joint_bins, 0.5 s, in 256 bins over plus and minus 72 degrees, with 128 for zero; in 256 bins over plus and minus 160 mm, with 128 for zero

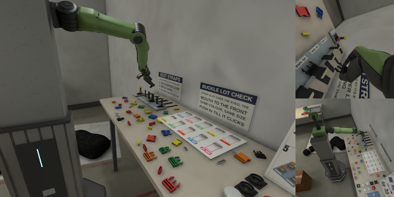R joints -44 80 75 -18 53, 319 -721 156, -8 -64 -76, 100 -3 -8, 18, tips 15 23 124, 16 68 125, 7 45 63, -10 43 55. Torso joints 841. Base. Camera -787 -218 439, 87 -37 -32, -38 -92 1

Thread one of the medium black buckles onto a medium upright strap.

128 128 127 129 128 9 128 128 128 128 128 128 128 128 128 128 128 128 128 128 128 131
